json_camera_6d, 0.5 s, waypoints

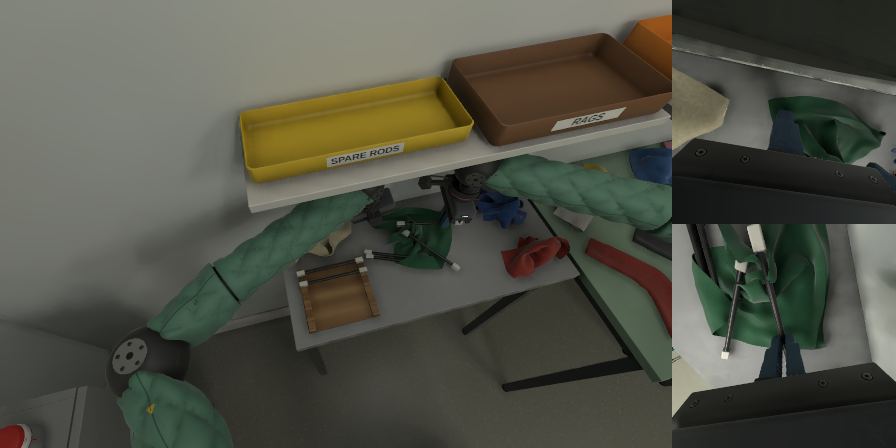R 279 -8 815, -3 53 84, -4 -85 53, 7. L 108 -10 864, 23 36 90, 94 -32 -12, 0. Base. Camera 748, -3 -52 -85
{"right": {"position": [0.279, -0.008, 0.815], "rotation": [-0.999, 0.016, -0.046, -0.038, -0.845, 0.533], "gripper": 0.007}, "left": {"position": [0.108, -0.010, 0.864], "rotation": [-0.243, -0.878, 0.414, 0.942, -0.315, -0.116], "gripper": 0.000}, "base": [0.000, 0.000, 0.000]}

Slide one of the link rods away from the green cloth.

{"right": {"position": [0.291, -0.008, 0.817], "rotation": [-0.999, 0.016, -0.045, -0.038, -0.845, 0.533], "gripper": 0.007}, "left": {"position": [0.108, -0.007, 0.867], "rotation": [-0.242, -0.878, 0.412, 0.942, -0.315, -0.117], "gripper": 0.001}, "base": [0.000, 0.000, 0.000]}
